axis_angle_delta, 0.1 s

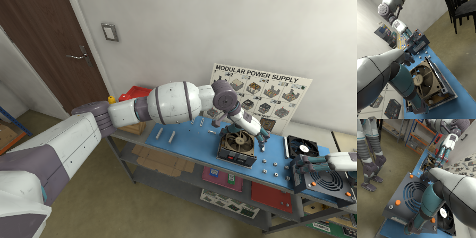R 497 -461 925, -5 3 -100, 8 100 3, 119, tips 21 -27 144, 30 144 144, 6 143 147. L 577 -149 958, 13 -5 -99, 9 100 -4, 119, tips 21 24 146, 30 -140 148, 6 -140 149. Base. Head 14 48. Camera 140 19 1517, 64 16 -75, 25 -97 0

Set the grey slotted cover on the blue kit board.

right position: 0.0 0.0 0.2; rotation: 0.73 0.22 0.65 0.2; thumb: -0.1 -0.8 -0.5; index: -0.1 0.6 -0.6; middle: 0.0 0.7 -0.7
left position: 0.0 0.0 -1.8; rotation: -0.74 -0.59 -0.34 0.4; thumb: 0.0 -0.2 0.1; index: 0.0 0.3 0.1; middle: 0.0 0.1 0.1
base: 0.0 0.0 0.0
